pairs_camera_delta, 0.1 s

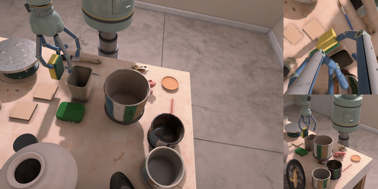R -312 -129 687, -15 57 81, 98 17 6, 110, tips 0 43 111, 34 -11 192, 41 57 192, -41 57 192, -34 -11 192. Camera 691, 15 -57 -81

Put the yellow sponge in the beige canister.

position x=+28 y=+17 z=-14 rotation rx=+0.0 ry=+0.1 rz=+0.0 grip=+1 thumb thumb_x=+0 thumb_y=+1 thumb_z=+0 index index_x=-1 index_y=+0 index_z=+0 middle middle_x=+0 middle_y=+0 middle_z=+0 ring ring_x=+0 ring_y=+0 ring_z=+0 little little_x=+1 little_y=+1 little_z=+0
